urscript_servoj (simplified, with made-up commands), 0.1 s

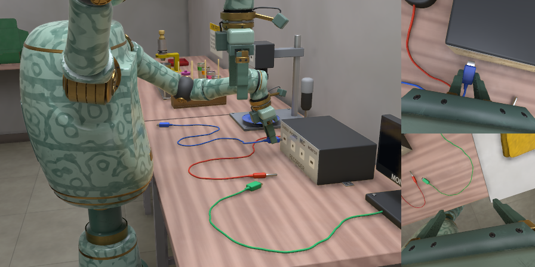R joints -6 133 24 113 164 -100 64, 350 -322 370, 0 0 -100, 0 -100 0, 110. L joints 50 30 -48 92 77 -115 87, 542 209 64, 30 4 -95, 14 -99 0, 24. Torso joints 466. Base. Camera 213 -1271 591, 6 95 -32, 100 -7 -2
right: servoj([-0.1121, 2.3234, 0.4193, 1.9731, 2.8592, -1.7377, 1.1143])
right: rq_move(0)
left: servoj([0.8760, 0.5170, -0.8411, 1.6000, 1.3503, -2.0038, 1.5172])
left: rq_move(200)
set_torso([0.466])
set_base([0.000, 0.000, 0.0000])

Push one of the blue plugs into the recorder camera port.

left: servoj([0.8858, 0.5085, -0.8378, 1.5670, 1.3412, -1.9884, 1.4926])
left: rq_move(255)
